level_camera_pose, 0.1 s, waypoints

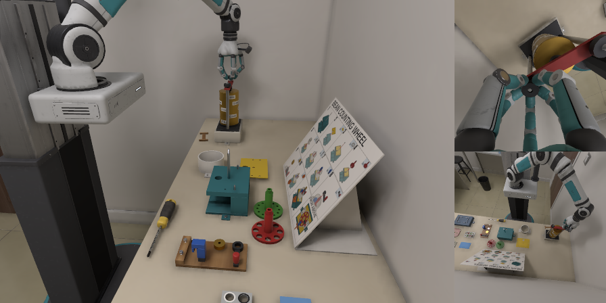R 11 264 1309, 0 100 0, -100 0 7, 23, tips 0 -19 145, 18 -6 145, 11 15 145, -12 17 145, -18 -5 145. Base. Camera 525, 0 44 90, 100 1 0
R503566577500600500400500507023t500500500i500500500m500500500r500500500l500500500 B500500500

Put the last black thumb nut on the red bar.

R503567577500600500408500539008t500517490i481510488m485479484r515481486l521506487
